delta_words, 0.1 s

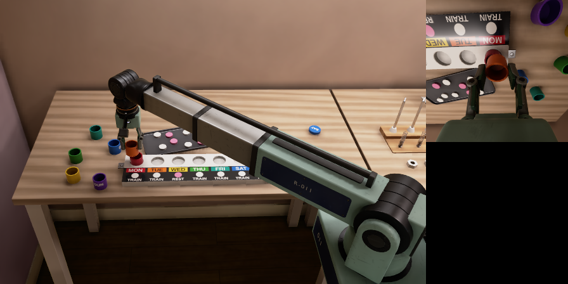R -236 891 1050, 0 100 0, -100 0 -6, 41. Base. Camera 1842, 2 64 77, 100 -3 0

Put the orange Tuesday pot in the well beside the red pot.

R right 66 down 9 away 9 tipaway 0 close 8 B500500500
